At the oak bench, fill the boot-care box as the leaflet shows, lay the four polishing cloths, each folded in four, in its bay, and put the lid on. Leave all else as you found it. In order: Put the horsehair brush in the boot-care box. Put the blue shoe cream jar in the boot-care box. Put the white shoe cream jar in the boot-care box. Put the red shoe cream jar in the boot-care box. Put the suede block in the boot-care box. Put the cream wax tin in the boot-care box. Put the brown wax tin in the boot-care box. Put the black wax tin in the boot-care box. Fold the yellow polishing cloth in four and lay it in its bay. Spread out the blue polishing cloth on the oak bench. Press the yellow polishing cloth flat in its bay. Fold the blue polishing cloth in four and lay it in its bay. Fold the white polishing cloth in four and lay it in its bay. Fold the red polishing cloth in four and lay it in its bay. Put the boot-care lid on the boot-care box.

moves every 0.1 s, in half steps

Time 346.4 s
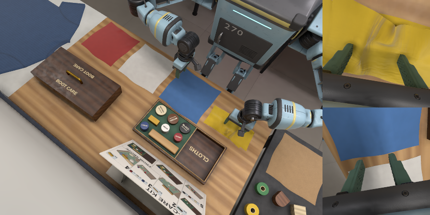C565 R538714393500600500438500422045e486659450 L608743333500600500419500559083e683672321

L503504499500500500506
L503504497
L505504498501500498505
L506504496
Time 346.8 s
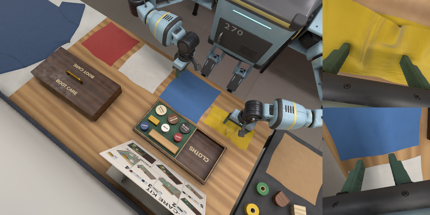C565 R538714393500600500438500422045e486659450 L608743332500600501419499559093e683672321

L507504494498500499506
L509504495
L509504495501500498505
L509504495501500498500
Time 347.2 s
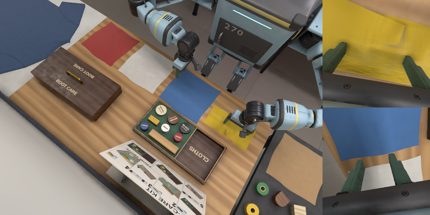C565 R538714393500600500438500422045e486659450 L609743331499600501419499559104e685671321

L506504496498500499506
L506504496
L506504496
hold
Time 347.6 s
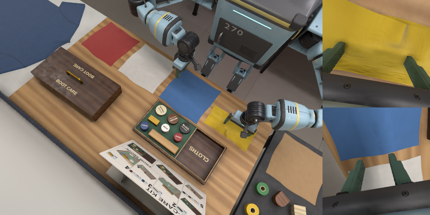C565 R538714393500600500438500422045e486659450 L610743331499600500420499559110e686671321

hold
hold
R509504495500504500503 L501480498
R517508492500510500500 L499456497501502498497
R521508492498514499500 L493454495501510498500
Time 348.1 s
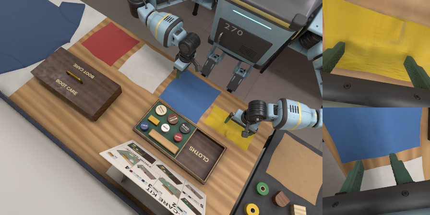C565 R540715392500600500435500424048e486660448 L610738330500600500420500560107e686669321

R519506491497514501500 L489466495500522500497
R514504493496516500500 L488478497500530500500
R509502495495518502500 L493488497500534500497
R509502495495518502500e501496494 L493492497501534498500
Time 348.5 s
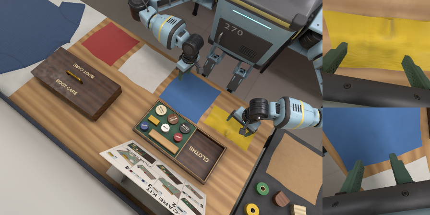C565 R543716390499600497426497433048e487661445 L608733330500600500434500575101e685667320

R509502495495516502503 L493490497501534498497
R509502495494516499500 L491490496500536500500
R509502495494516499500 L491492496500536500496
R509502495495518502500 L491492496500534500500e491486496
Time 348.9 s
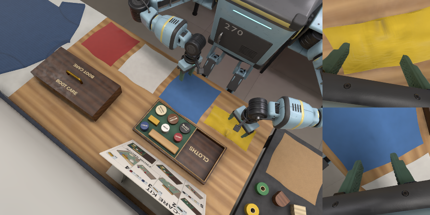C565 R545716389497600492418493443051e488661444 L606731329500600500457500590094e682666319

R509502495495518502500 L491490496500534500497
R510502493495516502500 L489490495500536500500
R511502496496516500500 L491492496501536498497
R511502496496518500500 L489490495500536500500
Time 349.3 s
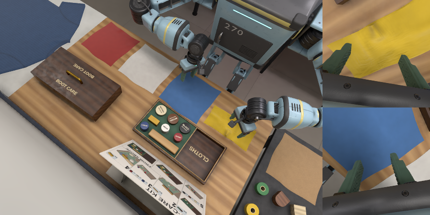C565 R547717388494599489412490454051e489663441 L604729328501600500482500598088e680663319

R511502494493518501503 L489492495500534500497
R511502494493516501500 L491494496500534500500
R511502494496516500500 L490492498500536500496
R510502493496518500500 L488492497500536500500
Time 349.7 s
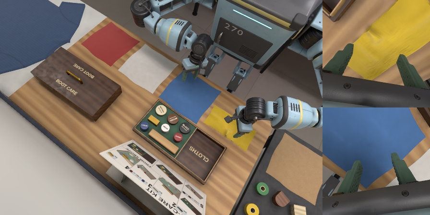C565 R549717387492599486406488467054e491664439 L602727327501600500510500600081e678662318

R509502495495518502500 L486494496500534500497
R509502495495516502500 L488494497503534499500
R510502493495516502500 L489494500503534499500
R512504492494518499500 L487496499502534501500e486490496
